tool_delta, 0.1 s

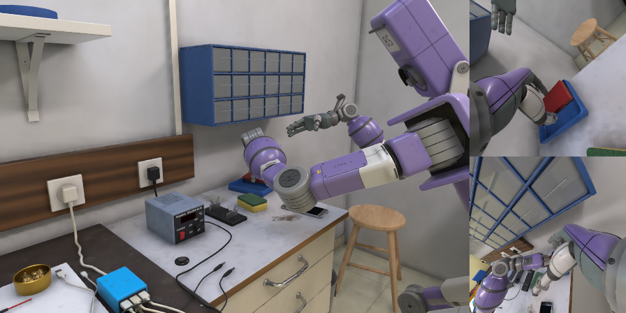R 261 195 1216, -60 29 -75, -75 11 65, 96, tips 15 -12 123, 21 106 124, 4 106 125, -13 107 122. L 86 367 1156, -24 91 33, -57 14 -81, 28, tips 15 -17 124, 16 -74 126, 6 -45 63, -10 -43 56. Camera 1180, 0 24 97, 100 1 0

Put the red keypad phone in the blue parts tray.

R500500500500500500500 L477491520498498499484t501479496i502521495m500500500r500500500
